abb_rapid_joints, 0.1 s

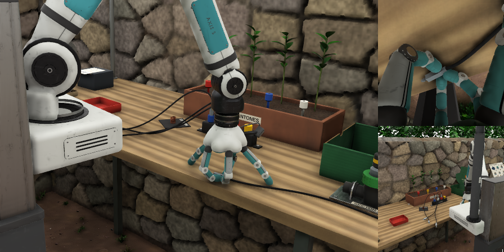R joints 28 25 130 -1 25 135, 410 -184 -1, 0 -1 -100, -95 -32 0, 8, tips 0 -12 131, 109 -35 133, 6 9 131, -7 11 131, -110 -36 132. Torso joints 691. Base. Camera -331 -832 476, 65 69 -33, 73 -68 4
MoveAbsJ [27.5,25.4,129.5,-1.2,24.8,135.0], vmax, fine, tool0;
g_MoveTo 8.5;
Set_thumb [0.0,-12.5,131.1];
Set_index [108.6,-35.1,132.5];
Set_middle [6.0,9.1,131.0];
Set_ring [-7.2,11.3,131.5];
Set_little [-109.8,-35.8,131.5];
Set_torso [690.8];
Set_base [0.0,0.0,0.0];

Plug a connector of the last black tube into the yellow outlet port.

MoveAbsJ [27.5,25.5,129.5,-1.2,24.7,135.1], vmax, fine, tool0;
g_MoveTo 0.0;
Set_thumb [0.0,-0.4,122.0];
Set_index [101.6,-32.8,138.4];
Set_middle [0.5,0.5,123.5];
Set_ring [-0.9,1.3,123.4];
Set_little [-103.0,-33.5,137.2];
